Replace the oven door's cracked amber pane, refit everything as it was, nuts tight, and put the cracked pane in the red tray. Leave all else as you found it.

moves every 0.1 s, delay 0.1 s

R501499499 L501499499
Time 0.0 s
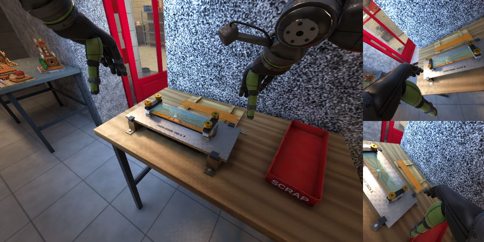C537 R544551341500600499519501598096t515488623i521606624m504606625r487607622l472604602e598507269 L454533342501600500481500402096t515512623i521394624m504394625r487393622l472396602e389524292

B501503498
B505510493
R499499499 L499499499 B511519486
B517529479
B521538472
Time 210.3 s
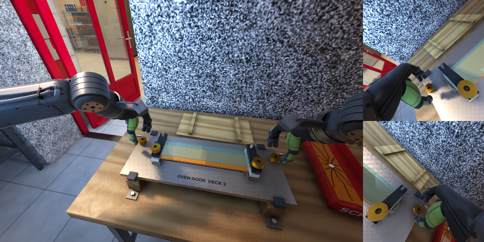C537 R569583326500600500504500600048t515516625i524579626m506578625r490541566l478539560e623527248 L464581347500600500466500406049t515485625i524422626m506421625r490460566l479461559e384539295

R501508499t500502500i500497500m500498500 L501508499t500497500i500503500m500502500
R501516499t500512500i500488500m500488500 L501516498t500488500i500513500m500512500
R501514499i500487500 L501514498t500488500
R500507499t500512500i499487500m500488500 L500506499500499500500t500488500i500514500m500512500
Rt500509500m500495500 Lt500490500i500507500m500505500
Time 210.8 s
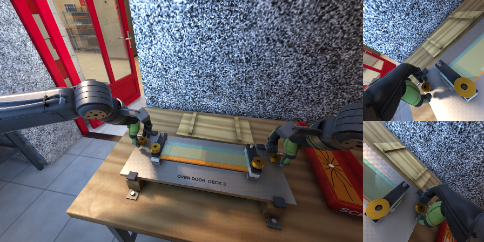C537 R569587325500600500505500600030t515524625i524569626m506569625r490541566l478539560e624529248 L465586346500600500466500406031t515476625i524432626m506430625r490460566l479461559e384541296

Rt500504500i500494500m500495500 L500500499t500501500i500505500m500505500
Rt501502499i500496499m500499499 Lt500498499i500504499m500501500
R500499499t501509497i499493498m500496498r500500498l501501498 L500499499t501491497i499508497m500504498r500500499l500500499
R500492499500499500500t502516495i498491497m500494497r500500497 L500492499500499500500t502482495i499509497m500505497r500500497l500500497
R498481499500496500500t502518495m500494498l501500497e499493494 L501481499500497500500t502480494i498509497m500506497
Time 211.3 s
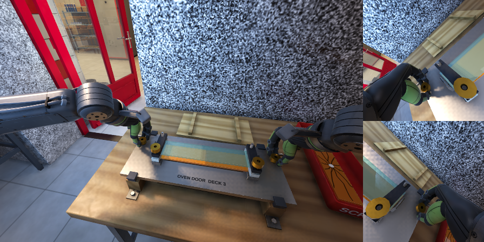C537 R569588325500600500505500600021t515528625i524564626m506564625r490541566l479539559e624530249 L465587346500600500467500406022t515474625i524438626m506436625r490459566l479461559e384541296

R495467500501488500500t502518495i498489497m500493498r500500497l501500497e499491491 L504468499501488500500i498510497m500506498r500500497
R492460500500478500500t502516495i499490497r500500497 L507460498500477500500t503482495m500507498r500500497l501499498
R489466501500467500500t502517495i499489497r500500497l500500498 L512466497500467500500l501499498e533464518
R486478502500458500500r500500497l500500498 L515479496500458501500r500500497l501499498e544462522
R485490502500454500500i498489496l500500498 L516490496500454501500r500500497l500500498e552467523
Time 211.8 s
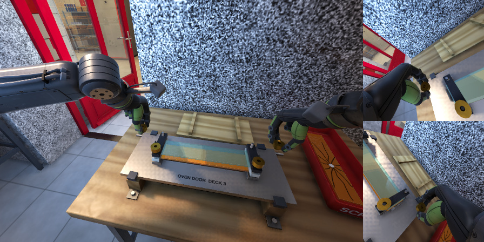C537 R565572326500600500465501594019t515529624i525564626m507563625r490540561l479540555e624528247 L469571345501600500507500400020t515472624i524437626m507437625r490460561l479460555e398526304

R484497503500452500500r500501497l500501498 L517497496500453501500e557465517
R483499503500451500500 L516499496500452501500r500499497l500500498e563456505
R481499502501450500500 L515498496500450501500e566455496
R481499501501451501500t503517495r499501498l500501498 L514498496501450500500e562469496
R482499501500452500500 L514498495501452500500r499499499l500499499e557481497
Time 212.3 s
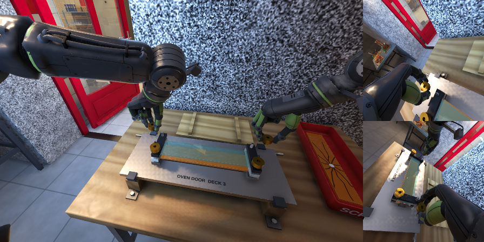C537 R557570328501600500407501538019t515529624i524563626m507563625r490541558l479540553e620531259 L477569343500600499578500437020t515472624i524437626m507437625r490459557l479460552e424508306

R484500501500460500500 L512499496500461500500e545491498
R487500501501470500500 L509499497500471500500
R493500499501482500500r500501499 L504500497500483500500
R497500499500493500500 L501501498500493500500
R499501499
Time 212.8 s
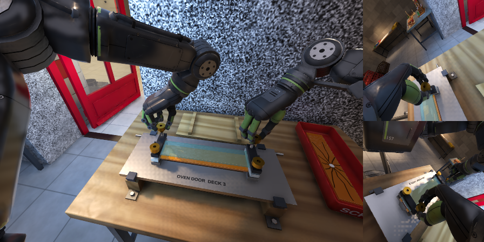C537 R550570328500600500404500473019t515529624i524563626m507562625r490542556l478541551e610533276 L483569342500600500600500497020t515472624i524437626m507437625r490458556l478459551e444503305

hold
hold
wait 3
R498498499
L498499499
Lt504482495m499507497r500499499l500499500
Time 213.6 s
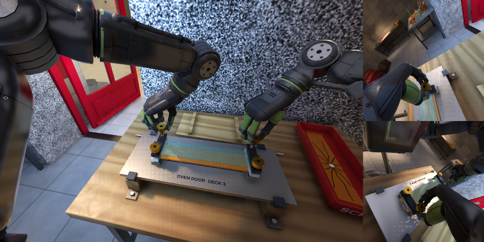C537 R550571328500600500404500472019t515529624i524563626m507562625r490543556l478541551e609534276 L483569342500600500600500498020t515472624i524437626m507437625r490458556l478459551e445504306

hold
hold
R498500499 L500500499
R497501500
R497502500 L500501499
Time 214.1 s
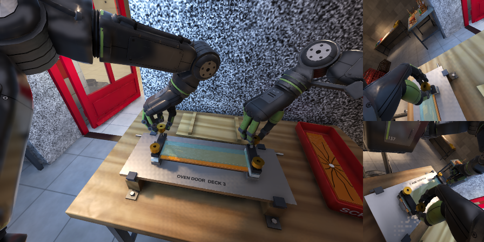C537 R550571329500600500404500472019t515529624i524563626m507562625r490543556l478541551e609534276 L483570342500600500600500498020t517472624i524437626m506438625r490457556l478458551e445504306

R499502499 L500502499
R499503499 L499504498
R499504499 L499504498t501482495i498512496m500505498
hold
L499500500
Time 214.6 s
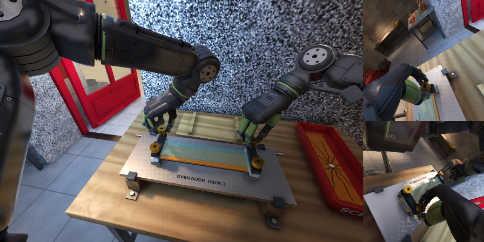C537 R549573329500600500404500472019t515529624i524563626m507562625r490543556l478541551e609535277 L483572341500600500600500498020t516472624i524437626m506438625r490457556l478458551e445504307

hold
L499499499
R499499499
R499501499500501500500 L499502498500502500500
R499503499500507500500 L498504498500507500500
R500502499500526499500e514496481 L498503499500525499500
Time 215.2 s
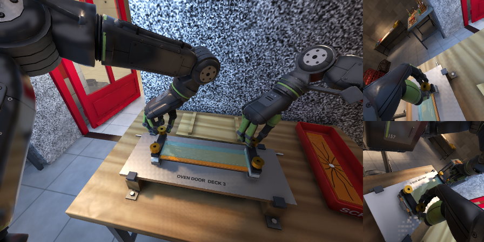C537 R549574329500600500403500474019t515529624i524563626m507562625r490543556l478541551e610535276 L483573341499600500600500496019t516472624i524437626m506437625r490457556l478458551e444505307

R500499500500545499500 L498500498500544499500
R500499499501551500500e520487464 L499500498500552499500e467495491
R500499500501551501500 L499500499500551500500
R500499500500547501500e505475472 L499500498500548500500
R500498500500543501500 L499500498499544500500t499483495
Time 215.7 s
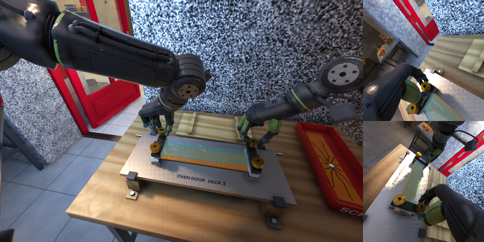C537 R550575329501600500411500546019t515529624i524563625m507562625r490543556l478541551e618530262 L483573342500600500572500431019t517471624i524437626m506438625r490457556l478458551e431503304

R499498500500541500500 L499500499499542499500
R499498499500541500500e485468491 L499500498500541499500e458517493
R499498499500541500500 L499500498500541499500
R499499499500543500500e477472505 L499500498500543500500
R499499500500546500500e476480515 L499500498499546500500
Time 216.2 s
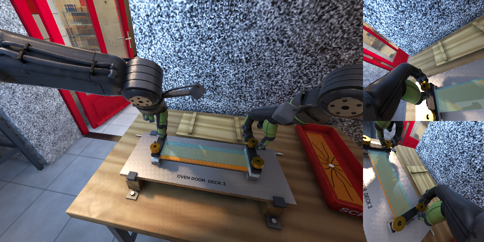C537 R550575329500600500470500595019t515529624i524563625m507562625r490543556l478541551e613514254 L483573342500600500500500400019t515470624i524436626m506437625r490457556l478458551e409511301

R498498500500547500500 L499500498499547499500
R498498500500546500500 L499500498500545499500e474528496
R498499500500544500500 L499500499500543499500
R498499499500544500500 L500500499499544499500e489537510
R498499500500545500500 L500500499499545499500e497547519
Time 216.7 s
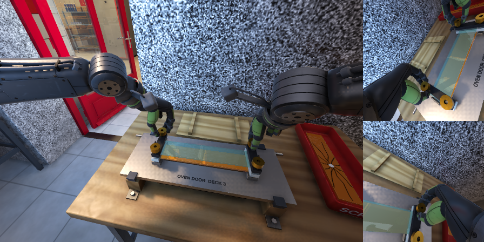C537 R551575329500600500558500581019t513528624i524562625m506562625r490543556l478541551e592500266 L483573342499600501420500440019t514471624i524436626m506436625r490457556l478458551e393530301

R498499500499547500500t505519494r500501500 L499500499499546500500t503484495m500507497e506543522
R498499500499550501500 L500500499500549500500
R498499500500552501500e470510529 L500500499500552500500
R498499500500554501500 L500500499499554500500
R499499500499551501500t507518495 L500500499499551500500
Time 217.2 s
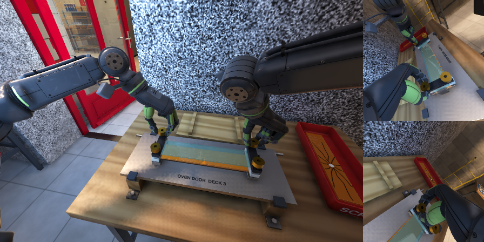C537 R551574328500600501600500502019t513529624i524562625m506563625r490543556l478541551e574501279 L483573342500600500404500527019t514471624i524437626m506436625r490457556l478458551e403544313

R498499500499532500500 L500500499500532500500
R498499500499512500500 L500500499500512500500
hold
hold
R499499500500498501500t505514496i498492498m500495498 L499500499501497501500t503487497i498509498m500504499
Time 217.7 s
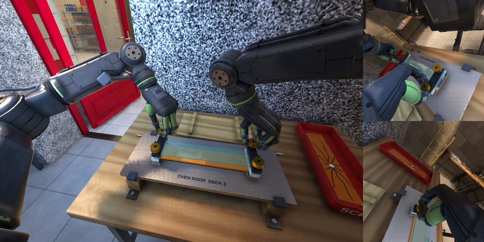C537 R550574328501600500593499463019t514529624i524563625m506563625r490543556l478541551e570503282 L483573342501600500422501563019t514471624i524437626m506437624r490457556l478458551e410546317

R499499500500493501500t502505499i499497499m500498499 L499500499501492501500t501496499i499503499m500502500e492496495
R499500500499474501500t500499500i500501500m500501500 L500500499500474501500t500501500i500499500m500499500
R499500501499455501500t500497500i501503500m500503500e520493484 L500500499500455501500t500503500i500497500m500497500
R499499500500447500500t500496500i500504500m500504500 L499500499501446500500t501503500i500496500m500496500
R499499499500447500500i500503500 L500498499501446500500e470486474
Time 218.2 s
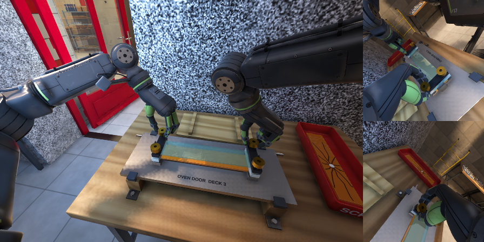C537 R550574329500600500600500510024t514527624i524566626m506566625r490543556l478541551e578500275 L483573342499600500402499521025t514473624i524435626m506433625r490457556l478458551e398543310

R500499499500450500500m500501500 L501498499501449499500m500500499e479479477
R502499499500453500500 L501498499501452499500
R502499498500454500500i500501500m500501500r500499502l500499501e541513478 L501499499501453500500i500499500m500501500r500500501
R501499499500454500500t501500500r500498503l500499503 L501499499500453500500i500498500r500501501l500501501
R501499499501454500500t501501500r500498507l501498506 L501498499500454500500e514476502
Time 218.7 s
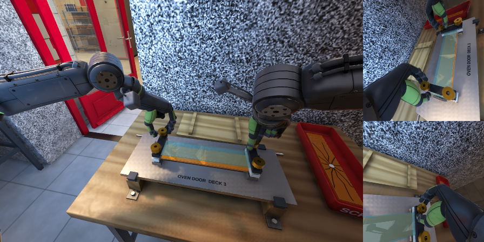C537 R550575329500600499559501581029t514524624i524568626m506568625r490543556l478541551e596504266 L483574342499600500420499440028t515475624i524432626m506432624r490457556l478458551e392535303

R502499499501454500500r500500505 L501498499501453500500r500500501
R502499499500453499500r500499503l500500503e534529482 L501498499501452500500m500499500r500501504l500500501
R502499499500454499500r500500502l500500503 L501499499500454500500i500501499l501502505
R501499499501457500500r500500502l500500502 L501499499500456501500r500503504e540476512
R500500499501458500500r500500502e518537503 L500499500500456501500r500501505l501501502e543473508
